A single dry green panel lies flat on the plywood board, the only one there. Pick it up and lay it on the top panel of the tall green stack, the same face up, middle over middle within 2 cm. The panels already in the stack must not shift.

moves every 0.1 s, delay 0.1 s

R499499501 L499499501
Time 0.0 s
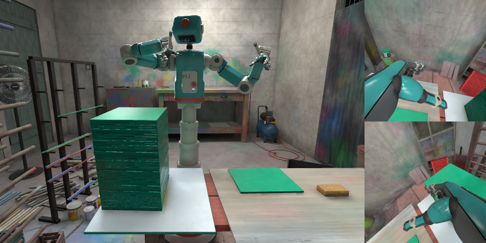C513 R490482491569540439427539444064t510492581i514569582m503570583r492570580l481569568e431475529 L585489493426552458449496586063t510508581i514431582m503430583r492430580l481431568e591514553

R495498502 L500504501500500499500
R490495502501500500500 L501510500
R479490504502501501500 L502522498499500497500
R467485506502501501500 L504534495499500494500
R458483508503501502500 L505544493499500491500
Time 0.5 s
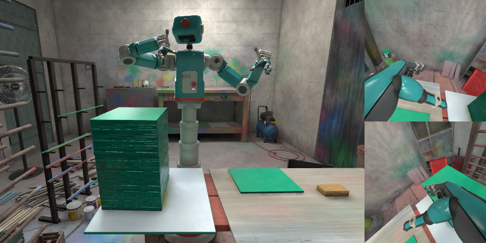C513 R484479491568542440426540445064t510492581i514569582m503570583r492570580l481569568e428475533 L586496492427554457449499586063t510508581i514431582m503430583r492430580l481431568e590517554

R452483511504501502500 L506551491500500489500
R449485514504501502500 L507555490502500488500
R448487516504502502500 L507556489503499486500
R449491519504502503500 L507556489504499484500
R450495522504501503500 L507555488505499482500
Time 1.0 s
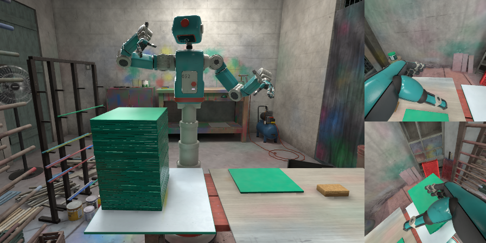C513 R455471499564549441423541450064t510492581i514569582m503570583r492570580l481569568e418478560 L591528485443572459449509586063t510508581i514431582m503430583r492430580l481431568e581526559

R451498524504501502500 L507554488508499479500
R451501526504501502500e502509535 L506552487510499477500
R452503528504501503500e504511531 L506548486512498476500
R454506529504501503500e505510527 L505545486513498476500
R455508530504501502500e506508525 L504538487514498478500
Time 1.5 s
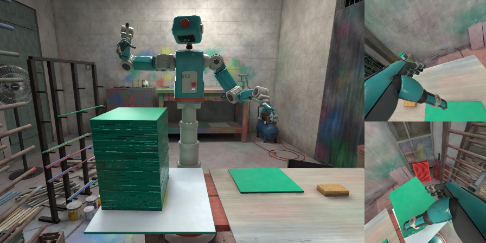C513 R432472511562555444421541454064t510492581i514569582m503570583r492570580l481569568e419482576 L594553479475593472452513587063t510508581i514431582m503430583r492430580l481431568e577528556

R456509531503501502500e508508520 L503531489514498480500
R459510531503501502500 L503522492512498484500
R464510529503501502500 L502514494508498489500
R472509523502501502500 L501507497504499494500
R481506516
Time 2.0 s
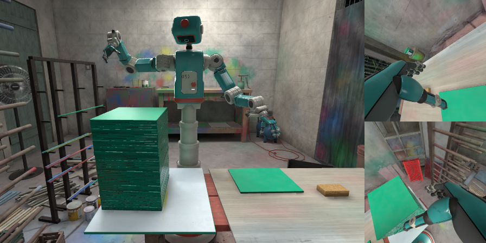C513 R409478528559560446419541458064t510492581i514569582m503570583r492570580l481569568e423486588 L596567474504600492452509587063t510508581i514431582m503430583r492430580l481431568e572528544

R491503510501500501500 L501500501
hold
R500499501
hold
R501499501
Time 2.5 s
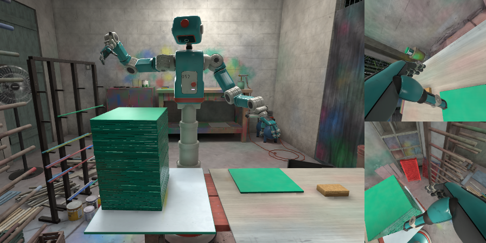C513 R406478530558561446419541459064t510492581i514569582m503570583r492570580l481569568e423486588 L596567474504600492452509587063t510508581i514431582m503430583r492430580l481431568e572528544

hold
hold
R502499502 L501499502
hold
R502499502 L501499502
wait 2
L501500501
Lt503498501i500498499m500499500
Lt519486502i503489495m500493499r500497499
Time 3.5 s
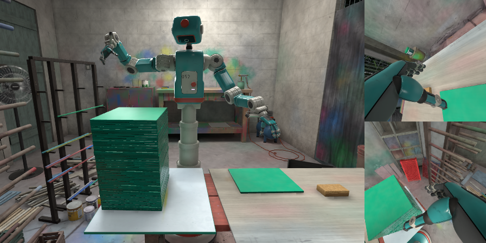C513 R407478530558561446419541459064t510492581i514569582m503570583r492570580l481569568e423486589 L596567475504600492452509587063t510508581i514431582m503430583r492430580l481431568e572528545

Lt535464494i505482489m500481494r498489496l497497498
Lt533446480i507479484m501473488r496482491l492494495
Lt520451476i506483484m501476485r494480487l490490491
Lt503467481i504489488m501486488r495484486l490490490
Lt497483489m500493492r497490489l493493492
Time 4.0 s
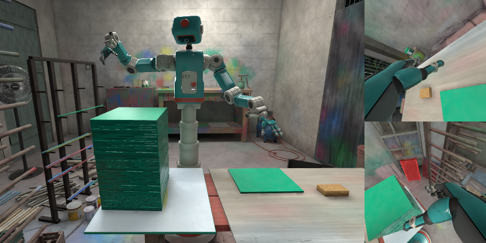C513 R407478530558561446419541459064t510492581i514569582m503570583r492570580l481569568e423486589 L596567475504600492452509587040t550454564i521408567m503401570r487410570l474425563e572528545

Ll496496494
Lt497496498m500498498l498497496
hold
R501500501 L501501501
R501504501 L501505501
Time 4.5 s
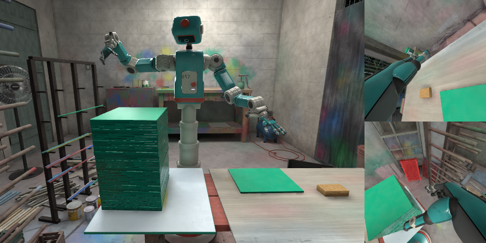C513 R407478530558561446419541459064t510492581i514569582m503570583r492570580l481569568e423486589 L596567475504600492452509587031t545442557i522406564m503396564r485402561l468419555e572528545

R501509501e502504504 L500510501e498509498
R501514501e503507505 L500515501e498517498
R501519501e503511505 L501519501e499521499
R501522501e504514505 L501522501e500521498
R501525501e504516505 L501525501e499521498
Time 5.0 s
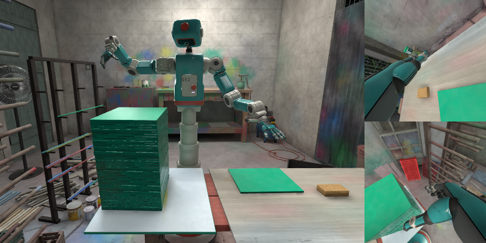C513 R407485530558561446419541459064t510492581i514569582m503570583r492570580l481569568e425489591 L596573475504600492452509587031t545442557i522406564m503396564r485402561l468418554e571534544

R501523501e503516503 L501523501e499521498
R501520502e502516501 L500520501501500500500e500521499
R501519501e501517500 L500520501e501522499
R501520501e501518500 L501521501e500522499
R501521501e502518500 L501521501e500522499
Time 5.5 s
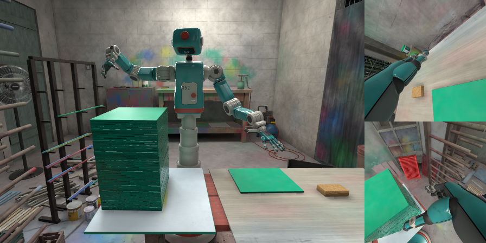C513 R407498530558561446419541459064t510492581i514569582m503570583r492570580l481569568e427500593 L596587475505600493452508588031t545442557i522406564m503396564r485402561l468418554e571548544

R501521501e502518500 L500521501e500522500
R501520501e501518499 L501520501e500522500
R500521501e501518500 L501521501e500522499
R500520501e502518499 L500521501e500522499
R501520502e502518499 L500521501e500522499
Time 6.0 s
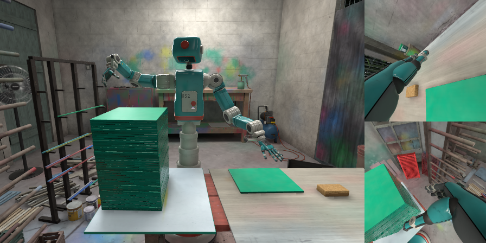C513 R407510530558561446419541459064t510492581i514569582m503570583r492570580l481569568e428510593 L596598475504600493452508588031t545442557i522406564m503396564r485402561l468418554e571560544

R501519502e501518499 L501520501e500522500
R501520501e501519499 L501520501e500522499
R501521501e501519499 L500521501e500522499
R501521501e502518499 L500521501e500522499
R501520501e502518499 L501520501e501522500
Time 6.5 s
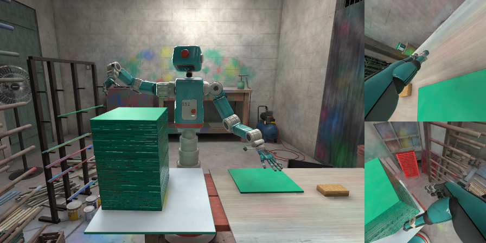C513 R407521530558561446419541459064t510492581i514569582m503570583r492570580l481569568e429520593 L596610475504600493452508588031t545442557i522406564m503396564r485402561l468418554e571572544

R501520501e501519498 L501520501e501522499
R501520501e501519498 L500520501e500522499
R500520502e502518499 L500520500e500522499
R500520502e502518499 L501520500e500522499
R501519501e502518498 L501519501e500522500
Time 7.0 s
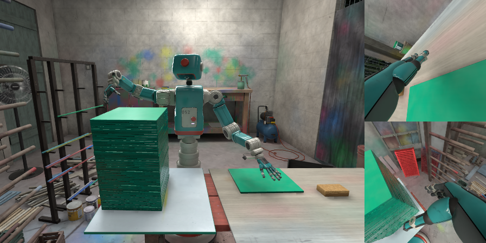C513 R407532530558561446419541459064t510492581i514569582m503570583r492570580l481569568e430531593 L596620475505600493452508588031t545442557i522406564m503396564r485402561l468418554e572583544

R501516501e501517497 L500516501e501522501
R501512502e501514497 L500512501e501519500
R501507502 L500507500499500500500e501512500
L500502500e500504499
hold
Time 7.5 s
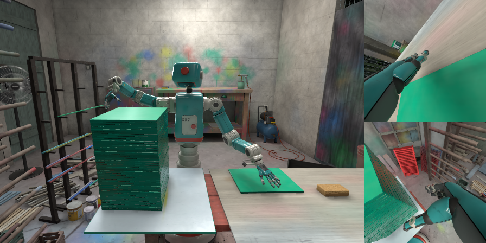C513 R407538530558561446419541459064t510492581i514569582m503570583r492570580l481569568e431537592 L596627475505600492452509587031t545442557i522406564m503396564r485402561l468418554e572591545

R500500501
hold
hold
L500504501i500499499m500502502r500503505l500501501
L500509501i499505505m500508509r501510511l501506507
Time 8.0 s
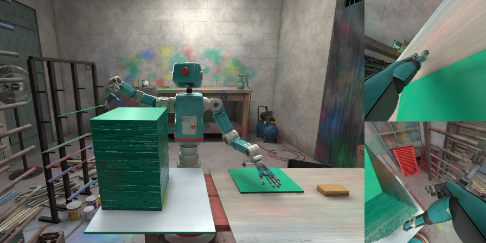C513 R407538530558561446419541459064t510492581i514569582m503570583r492570580l481569568e431537592 L596627475505600492452509587031t545442557i522405564m503397565r485403562l468418554e572591545

L500515501r501509510
L500518501i499506506m500508508r501507506l501506506
L500516501i500503503m500503503l500501501
L500512501i500503502m500503502l500501500
L500508502i500500499m500500499r500501501l500499499
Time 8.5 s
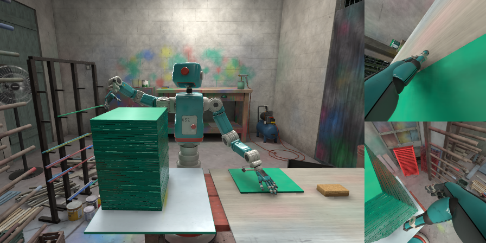C513 R407538530558561446419541459064t510492581i514569582m503570583r492570580l481569568e431537592 L596635475505600492452509587023t545442557i521412571m503406575r486413572l469424561e571592543

L500504504t499500500i500503502m500503502r501505504l501502501
L500501510t500501500i500500501m501500500r500499500
L500500516i500500501m500500501r500498499
L500500523t501500500
L500500527r498502501
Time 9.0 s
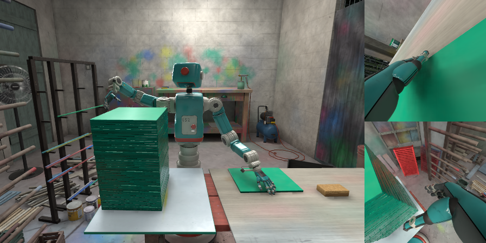C513 R407538530558561446419541459064t510492581i514569582m503570583r492570580l481569568e431537592 L596636481505600492453509588023t545443557i521413572m504406575r487410570l470426562e571593550

L499500528m500501500
L499500527r498504503
L500500523r498504503
L500500517r498505503
L500497511r498505503
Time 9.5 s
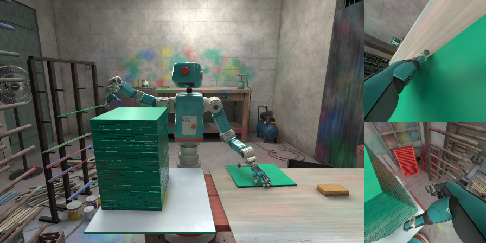C513 R407538530558561446419541459064t510492581i514569582m503570583r492570580l481569568e431537592 L596636493505600492453509588022t545442557i521414572m504407575r486411570l470426562e571593562

L500492506
L500484503r499504503
L501479501r500501501
L501480500r501498499
L500485500
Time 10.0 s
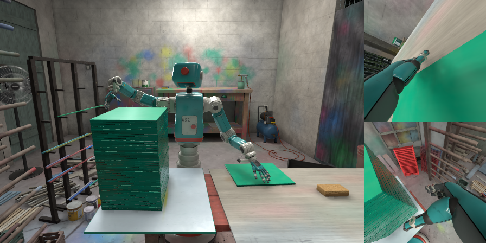C513 R407538530558561446419541459064t510492581i514569582m503570583r492570580l481569568e431537592 L595628494505600492453509588022t545442557i521414572m504407575r485414573l470426562e572592565

L500492501
hold
hold
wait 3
L501500499
hold
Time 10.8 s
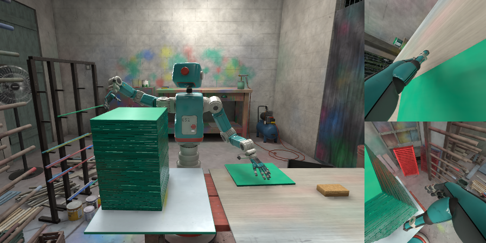C513 R407538530558561446419541459064t510492581i514569582m503570583r492570580l481569568e431537592 L595626494505600492452509587022t545442557i521414572m504407575r486413572l470426562e573592565

hold
L500500501
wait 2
Lt501502501i500500499
Lt504515510i498504503m500503502r501501501
Lt496537522i495510507m499511506r502505504l502501502
Lt475555524i494513508m499517507r504511506l505501503
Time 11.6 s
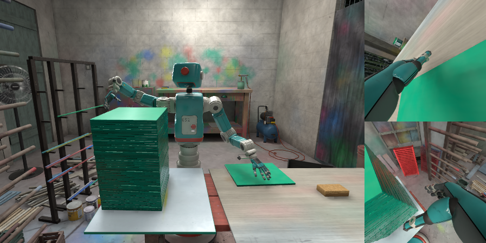C513 R407538530558561446419541459064t510492581i514569582m503570583r492570580l481569568e431537592 L595626494505600492452509587031t549455566i519419576m503411577r487414573l470426562e573592565

Lt464549516i495512506m499517506r505514507l508504504
Lt469534504m500512502l508504504
Lt483517498i499503501m500507500r502507502l507503503
Lt492508498
Lm500501500l502501501
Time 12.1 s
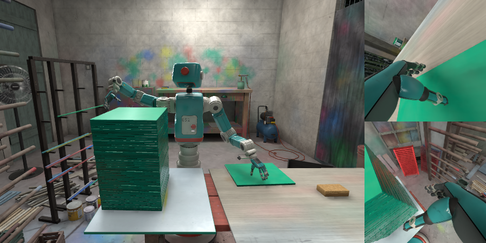C513 R407538530558561446419541459064t510492581i514569582m503570583r492570580l481569568e431537592 L595626494505600492452509587063t513506582i514431582m503429582r491429580l480430567e573592565

L501499504500499502500t498486500i500510500m500512500r500512500l501509504
L503498509499497504500t499486501i500510500m500513501r500513500l501510504
L505497518499494507500t500488500i500511500m500512500r500512500
L507495528498490512500t500492500i500509500m500510500r500507500l500509501
L510494537497485516500t501490499i500505500m500504499r500506500l500506501
